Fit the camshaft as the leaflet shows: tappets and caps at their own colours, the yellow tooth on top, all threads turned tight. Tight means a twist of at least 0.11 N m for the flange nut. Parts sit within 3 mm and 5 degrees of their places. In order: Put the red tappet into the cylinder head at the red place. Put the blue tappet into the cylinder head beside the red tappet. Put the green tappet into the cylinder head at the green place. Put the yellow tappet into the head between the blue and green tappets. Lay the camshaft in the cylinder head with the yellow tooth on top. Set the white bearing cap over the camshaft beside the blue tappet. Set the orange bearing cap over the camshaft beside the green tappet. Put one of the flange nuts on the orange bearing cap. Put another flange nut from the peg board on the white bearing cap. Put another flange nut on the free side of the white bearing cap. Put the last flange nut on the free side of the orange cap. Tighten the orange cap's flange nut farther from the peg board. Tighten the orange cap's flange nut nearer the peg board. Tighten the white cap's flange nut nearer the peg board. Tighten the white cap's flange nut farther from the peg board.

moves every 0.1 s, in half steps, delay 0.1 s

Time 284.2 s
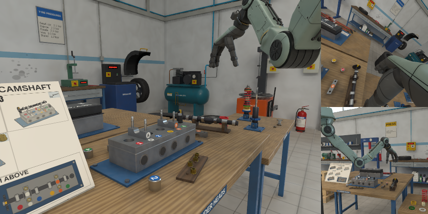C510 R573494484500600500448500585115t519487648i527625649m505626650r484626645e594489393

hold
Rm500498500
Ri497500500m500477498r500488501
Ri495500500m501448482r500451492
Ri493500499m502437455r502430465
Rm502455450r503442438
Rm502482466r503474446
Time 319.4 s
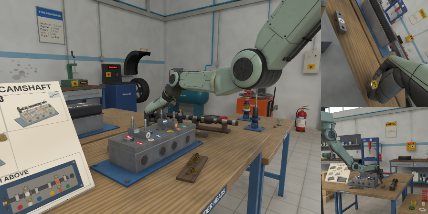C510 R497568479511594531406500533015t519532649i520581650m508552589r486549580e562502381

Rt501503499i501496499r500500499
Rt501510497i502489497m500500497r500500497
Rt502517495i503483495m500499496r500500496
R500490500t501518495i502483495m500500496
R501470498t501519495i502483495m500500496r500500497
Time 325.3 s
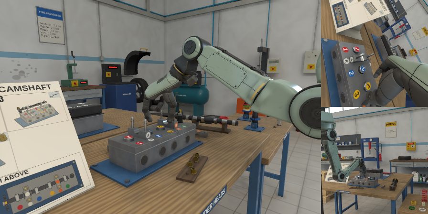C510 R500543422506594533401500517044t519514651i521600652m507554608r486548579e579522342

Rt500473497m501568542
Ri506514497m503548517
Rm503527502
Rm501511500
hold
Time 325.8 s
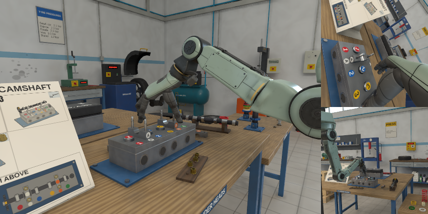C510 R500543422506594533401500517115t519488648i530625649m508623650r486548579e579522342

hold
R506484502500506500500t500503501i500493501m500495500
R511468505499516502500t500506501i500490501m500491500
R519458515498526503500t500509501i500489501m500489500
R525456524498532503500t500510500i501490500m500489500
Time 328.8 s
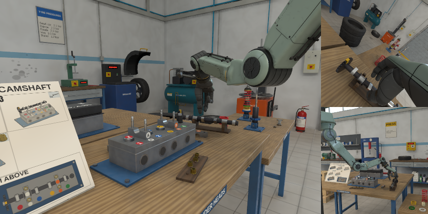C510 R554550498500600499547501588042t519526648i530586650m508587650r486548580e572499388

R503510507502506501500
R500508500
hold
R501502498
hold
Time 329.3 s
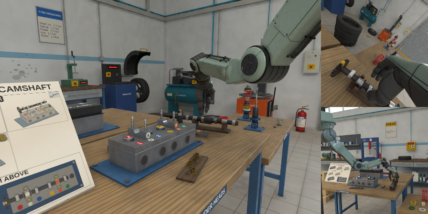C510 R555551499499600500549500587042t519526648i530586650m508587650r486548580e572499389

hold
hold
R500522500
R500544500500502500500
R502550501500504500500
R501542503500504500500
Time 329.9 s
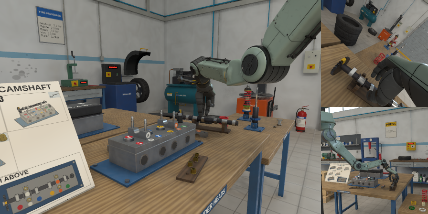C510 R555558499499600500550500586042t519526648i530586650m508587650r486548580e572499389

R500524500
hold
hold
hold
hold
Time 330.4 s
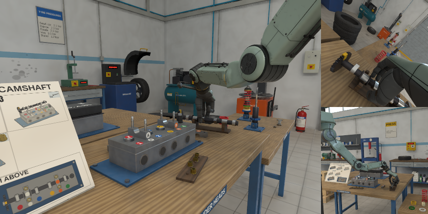C510 R555562499499600500551500586042t519526648i530586650m508587650r486548580e571498390

Rt500503500i500497500m500497500
Rt500507500i500494500m500494500
Rt500510500i500491500m500491500
Rt500511500i500490500m500490500
Rt501500500i500489500m500489500
Rt501508497i500498499m500497498r500500499
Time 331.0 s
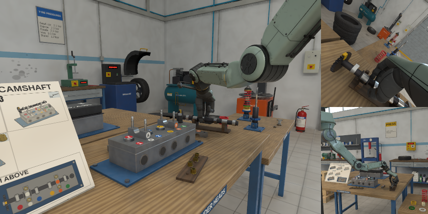C510 R555562499499600500551500586025t519533649i531576650m508578650r486548580e571498390

R500502500t503524492i499494497m499491495r500500497
Rt504539485i498488494m499486492r500500496
Rt504537485m499484492r500500496
Rt504536486i498484495m499481492r500500497
Rr500500497
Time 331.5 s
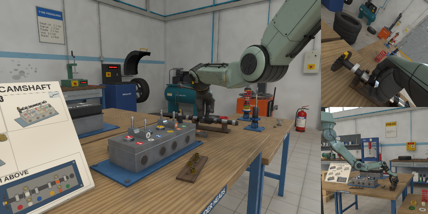C510 R555562499500600500551500586020t519537647i531575649m508578649r486548575e571498390

Ri497484494r500501497
R502488501t504536485r500501497
R502470501r500501497
R501452503
R499438502i498483494m500480491r500501497
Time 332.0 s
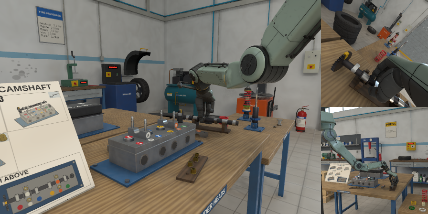C510 R555561499500600499551501586020t519537648i530575649m507578650r486550570e572499389

R494432491502496501500
R483450475501490498500
R468466458501480498500t504534486r500501499
R454472439503472499500
R445464428503466499500
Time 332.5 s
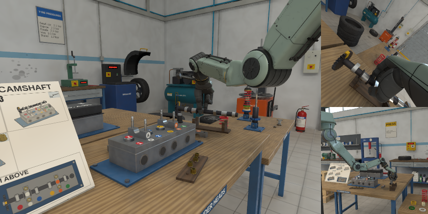C510 R550550493500600500542500591020t520537648i530576650m508578650r486551568e572505381

R443460422503462499500
R442456421502462501500
R441456418502464501500
R440452420502464501500
R438450419500462500500
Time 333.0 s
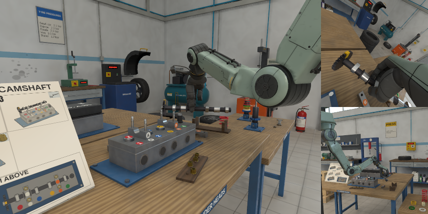C510 R534542471500600503508497600020t520537648i530576650m509578650r486551567e573514365

R438448419500462500500
R438446419502464501500
R440446420501464503500t502534486m498479490
R440446420501464503500
R440448420502464501500
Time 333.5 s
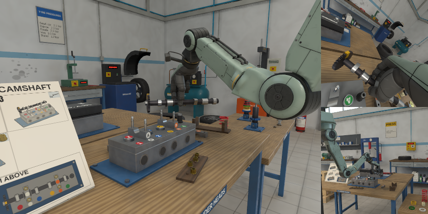C510 R517531449499600504473496596020t520537648i530576650m507578650r486551567e572517356

R441450418502464501500
R441458416499464502500
R439466414499464502500
R441482416501464503500
R445500416501462503500
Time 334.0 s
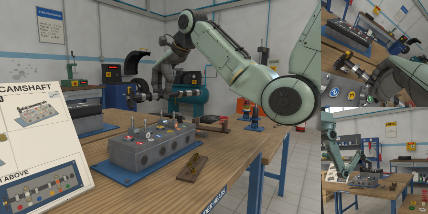C510 R500522427497600505442495581020t520537648i530576650m507578650r486551567e570518350

R454520424501466503500
R462536437501472503500
R475546457499480502500
R490546482
R499536497
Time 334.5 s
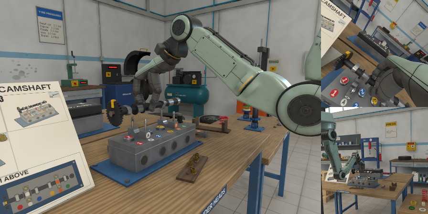C510 R489534410496600504423494564020t519537648i530576650m507578650r486551567e575521342

R503518502
R502502501501500503500t502534486m500479489
hold
R501490498
R503490499
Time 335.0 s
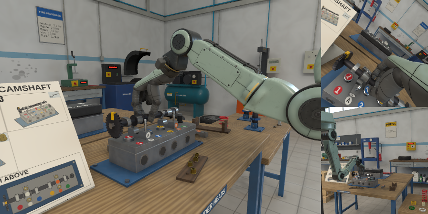C510 R489539410495600504423493563020t519537648i530575650m507578650r486551567e576522341

hold
hold
Rt501534486
hold
hold
hold
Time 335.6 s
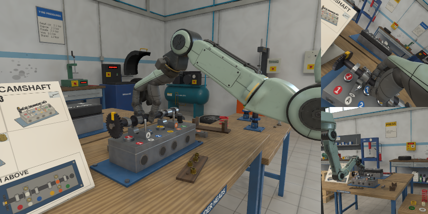C510 R489539410495600504423493564020t519537648i530575650m507578650r486551567e576522341

hold
R502486497
hold
R504488498
hold
hold
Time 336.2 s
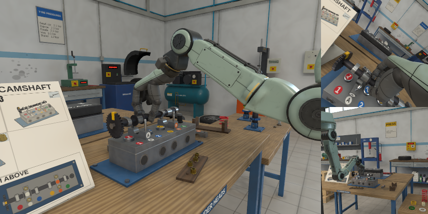C510 R489539410495600504423493564020t519537648i529575650m507578650r486551567e577522341

R505502496500496500500
R506514494498494499500
R506518494
R502514497
R501510498t501533487i499483494m500478489
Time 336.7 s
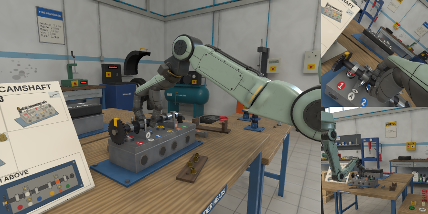C510 R490545410495600503421495561020t518537648i529575650m507578650r486551567e578522339

R499504502
R500498500
R501492498
hold
hold
R501500498t500517495i499492497m500489495
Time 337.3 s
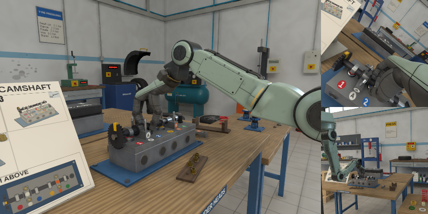C510 R490547410495600503422494562020t519537648i531575650m508578650r486551567e579522339

Rt500501500i500500501m500499500
Rt500499500i500501500m500501500
Ri500501500
Rt500500499i500501499m500501499
Rm500501500
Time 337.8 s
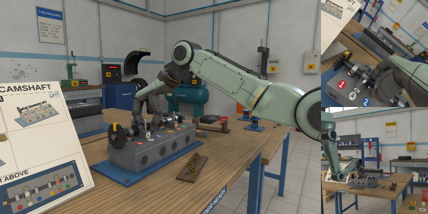C510 R490547410495600503421494562025t519534648i531577650m508580650r486551567e579522339

Rt500496500i500505500m500505500r500500501
Rt500491500i500510500m500508500r500498506
Rt500491501r500499506
Rt500495501i500505500m500502500r500499506
Rr500499506
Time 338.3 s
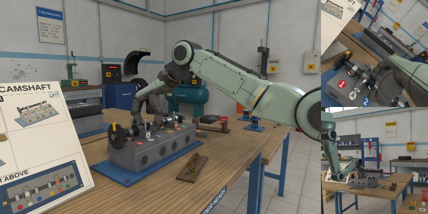C510 R490547410495600503421494562043t519525649i531587650m508588650r486550574e579522339

Rt501500500r500499505
R500488500r500499504
R503470499
R503458499
R501458498
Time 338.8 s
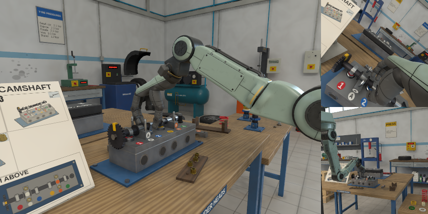C510 R490541410495600503421494562042t520525649i531587650m508587650r486548579e578522340

R501470498
R501486498
hold
hold
hold
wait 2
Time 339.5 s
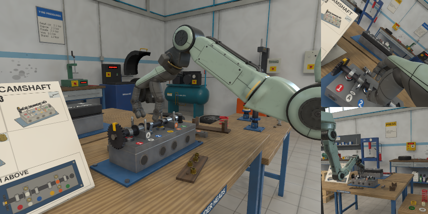C510 R490537409495600503421494562042t520525649i531587650m508587650r486548580e576521341

R499502502
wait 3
R500500500t500499500i499502501m500499499
Rt500491502i498511503m499489493
Rt500478502i495522502m498471473
Rt500471500i494530499m499471456
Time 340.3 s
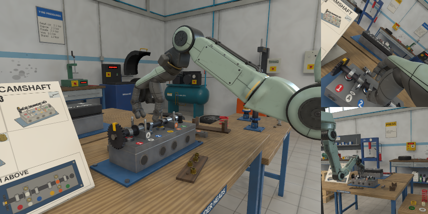C510 R490538410495600503421494562048t519520650i530595652m507578645r486548580e576521341

Rt500472497i493525496m503481453
Ri493514496m502493473
Rm500499487
Rm500500495
hold
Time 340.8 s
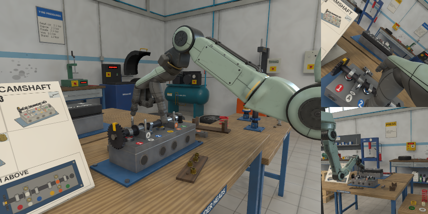C510 R490538410495600503421494562081t519488648i520623649m508552592r486548580e576521341

hold
Rm500500499
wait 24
R494480494497500501500t500507501i500497501
R484462485494500501500t500510501i500493501
R464460464487502501500t500512501i500490501
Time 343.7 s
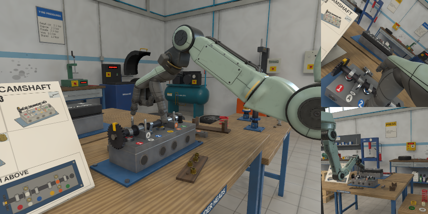C510 R489535409495600502421495562076t519492648i519621650m508552590r486548580e574521343

R445468445482502502500t500505500i500490500
R435486436480502501500t500504500i500497500
R435506436481502500500t500504500i500497500
R447518446486502500500t500509501i500493501m500500499r500500499
R463520461489502502500t500501500i500501500m500501500r500500501
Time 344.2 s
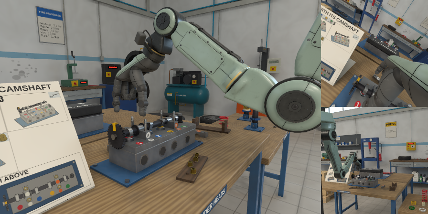C510 R474531393494599486423504563060t520502649i520610650m508552589r486548580e564518344

R483518479t500499500i500503500m500500501r500500501
R494512494t500510500i500491500m500500498r500500499
R498506499t501523500i502477500m500500496r500500496
R500504500t500497499i500505499m500500501r501500500
Ri500511499m500500502r500500502
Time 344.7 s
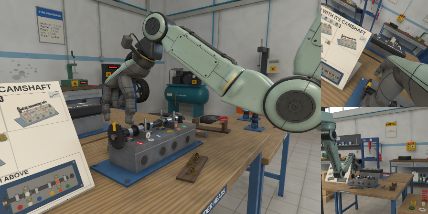C510 R470534388493598483423506564035t520519649i521594651m508553587r486548577e564518343

Rt499494499i499504499
Rt499500500i500497499
Rt500498500i500501500
Rt500495500i500506500
hold
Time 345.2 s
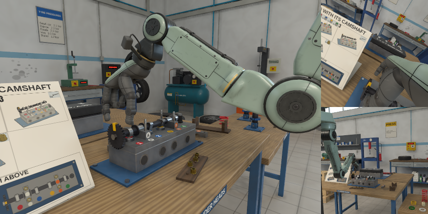C510 R470535388493598483423506564053t519507649i520605650m508553589r486548580e565518343

R499502497t500498500
R499514497
R498530496
R497540493
R497542493
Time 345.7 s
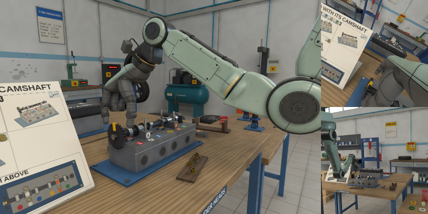C510 R469539388493598483423506564058t519504649i520608650m508553589r486548580e566519342

R497538493
R499530494
R499516497
hold
hold
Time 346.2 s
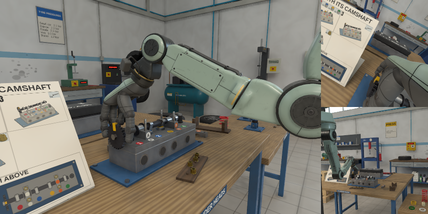C510 R469547386493598483423506564058t519504649i520608650m508553589r486548580e569520340

Rt500502500i500499500
Rt500506500i500495500
Rt500509500i500492500
Rt500505500i500490500
Rt500504500i500496500
R500500500t501500500i499500500
Rt500507500i500493500m500500499r500500498
Rt501515499i502486499m500500496r500500496
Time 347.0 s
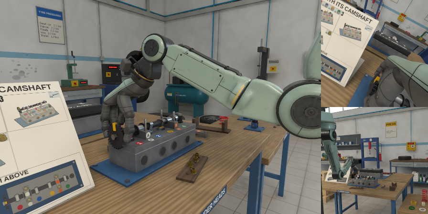C510 R469547386493598483423506564047t519510649i519600650m508553589r486548580e569520340

Rt501520498i502481498
Rm500500496r500500496
Rt501521498i502479498m500500496r500500497
Rm500500496r500500497
Rm500500496r500501497
